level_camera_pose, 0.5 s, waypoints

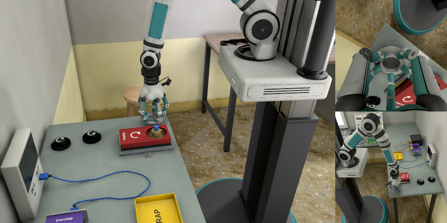R -62 647 1048, 1 100 -1, -13 0 -99, 49, tips 0 -32 147, 31 -10 147, 19 27 146, -19 27 146, -31 -10 146. Base. Camera 686, 0 52 86, 100 0 0
R484662512501600499487500401049t500500500i500500500m500500500r500500500l500500500 B500500500

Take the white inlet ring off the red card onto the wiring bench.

R484667512500600500487500401038t500502499i498501499m499498499r501499499l502501500
